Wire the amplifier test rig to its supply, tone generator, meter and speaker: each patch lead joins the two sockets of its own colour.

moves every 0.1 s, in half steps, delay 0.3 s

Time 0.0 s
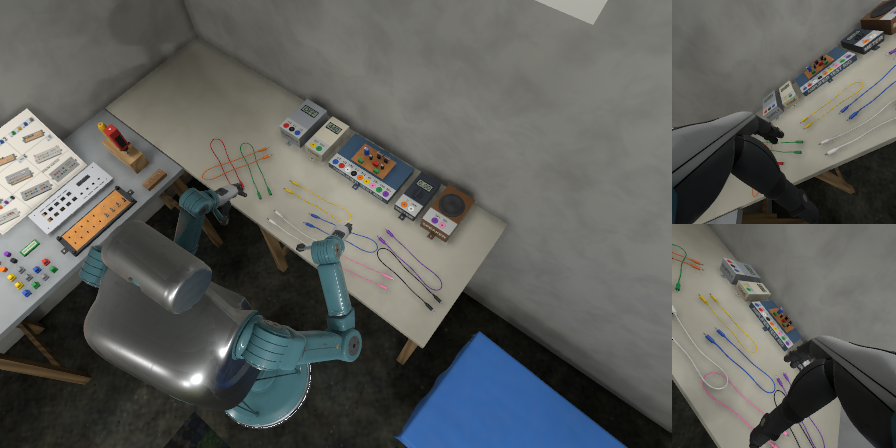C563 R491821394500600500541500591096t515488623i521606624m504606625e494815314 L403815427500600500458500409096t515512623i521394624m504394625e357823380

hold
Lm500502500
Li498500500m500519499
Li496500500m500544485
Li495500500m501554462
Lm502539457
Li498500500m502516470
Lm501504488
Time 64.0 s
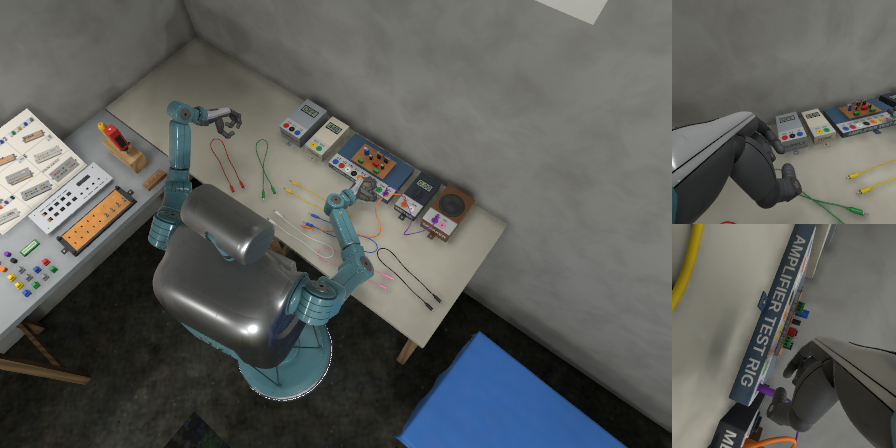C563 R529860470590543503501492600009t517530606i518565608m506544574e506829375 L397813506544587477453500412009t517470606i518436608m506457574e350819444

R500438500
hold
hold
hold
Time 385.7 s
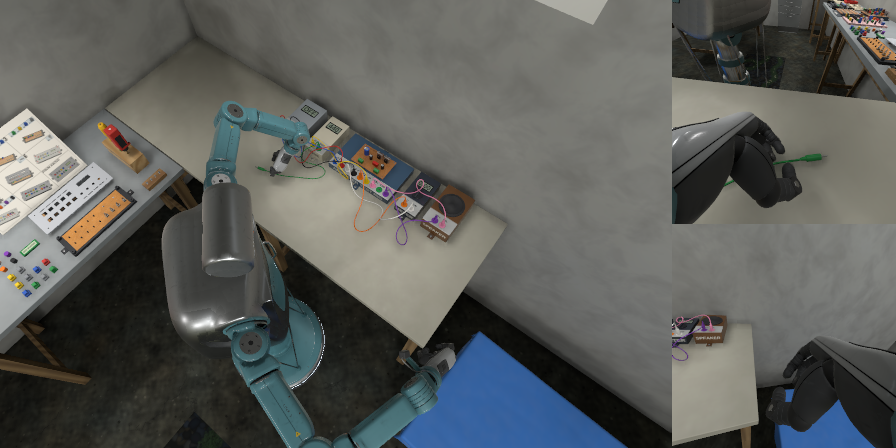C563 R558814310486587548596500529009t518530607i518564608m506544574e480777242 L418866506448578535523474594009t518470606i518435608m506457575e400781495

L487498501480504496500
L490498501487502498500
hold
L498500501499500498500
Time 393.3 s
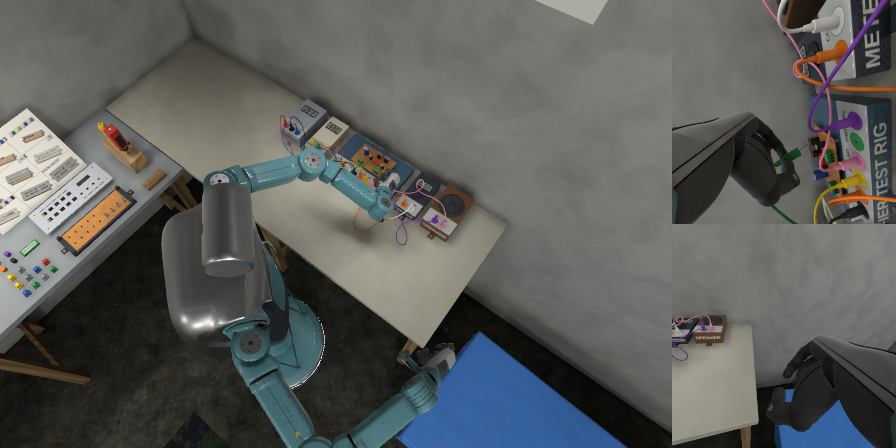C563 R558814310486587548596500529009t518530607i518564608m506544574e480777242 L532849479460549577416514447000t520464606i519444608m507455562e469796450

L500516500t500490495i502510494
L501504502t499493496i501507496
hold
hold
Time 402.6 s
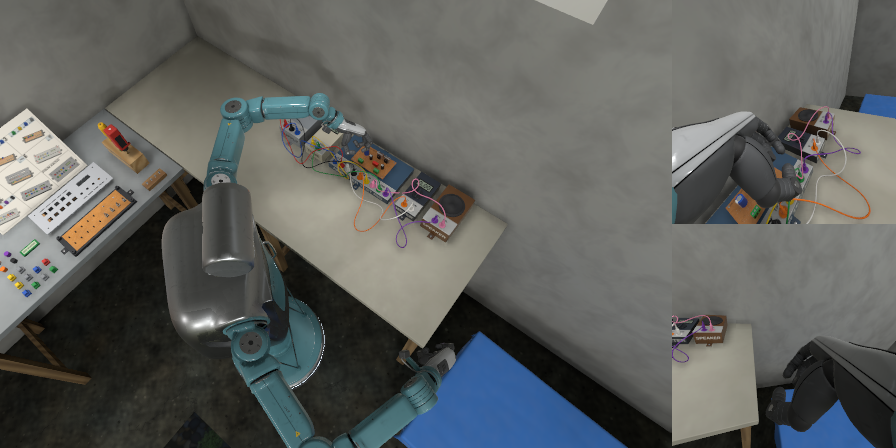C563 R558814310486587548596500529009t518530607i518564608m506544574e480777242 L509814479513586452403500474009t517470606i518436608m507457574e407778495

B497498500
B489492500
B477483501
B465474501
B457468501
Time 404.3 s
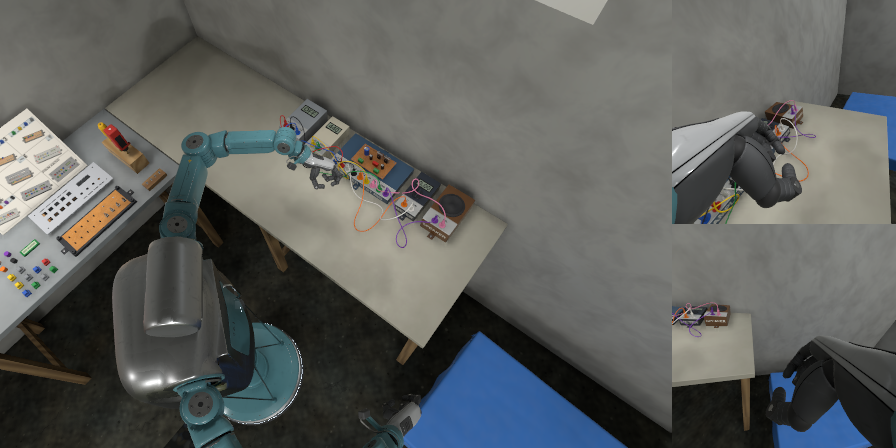C563 R532814277485587547595500530009t518530607i518564608m506544574e454777207 L483814445513586452404500473009t517470606i518436608m507457574e380778460

hold
hold
hold
hold
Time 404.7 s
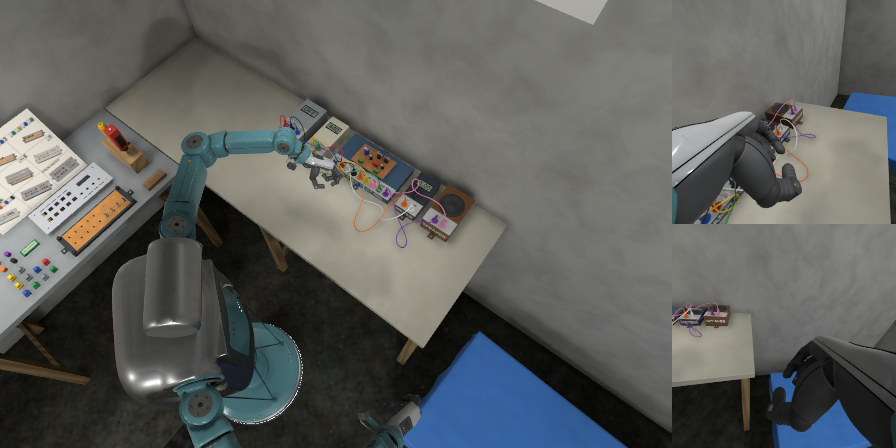C563 R532814277485587547596500530009t518530607i518564608m506544574e454777207 L482814445513587452404500473009t517470606i518436608m507457574e380778460

hold
hold
hold
hold
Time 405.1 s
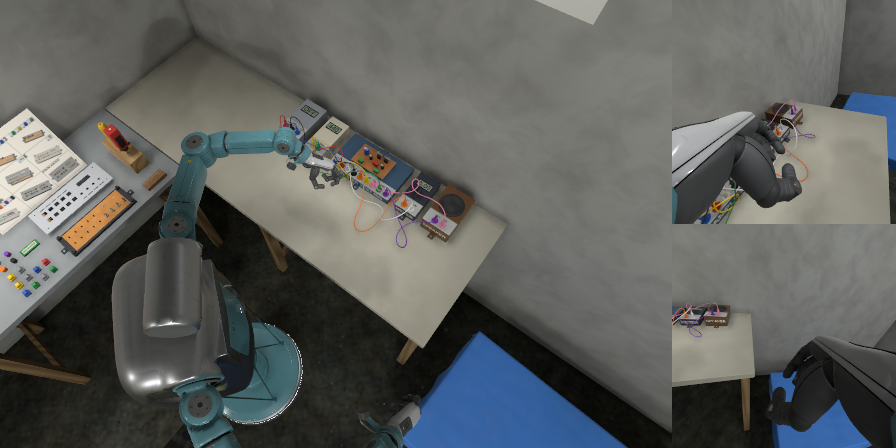C563 R532814276485587548596500530009t518530607i518564608m506544574e454777207 L482814445513587452404500473009t517470606i518436608m507457574e380778460

hold
hold
hold
hold
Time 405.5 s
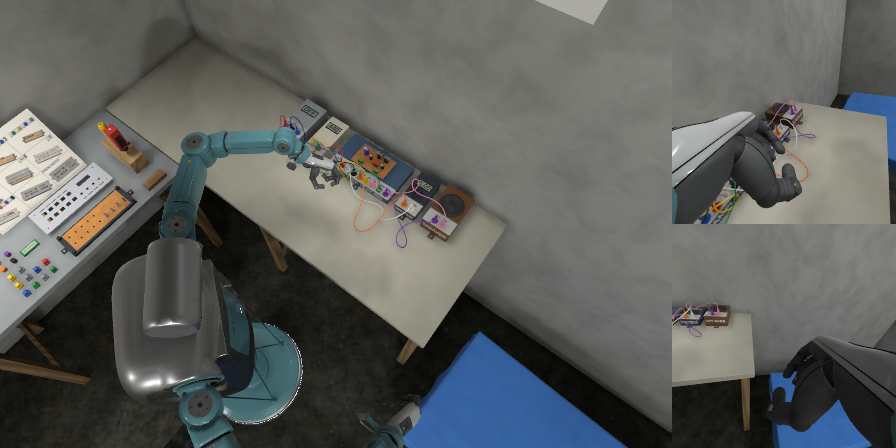C563 R531814276485587548596500530009t518530607i518564608m506544574e454777207 L482814445513587452404500473009t517470606i518436608m507457574e380778460

hold
hold
hold
hold
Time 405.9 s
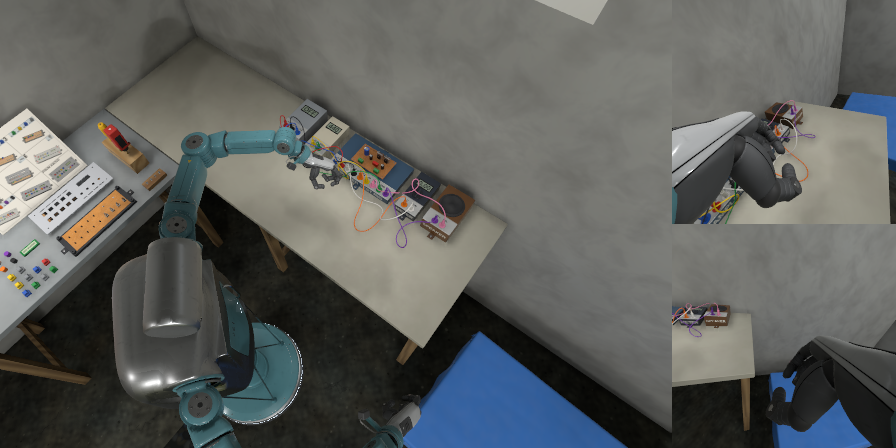C563 R531814276485587548596500530009t518530607i518564608m506544574e454777207 L482814445513587452404500473009t517470606i518436608m507457574e380778460

done
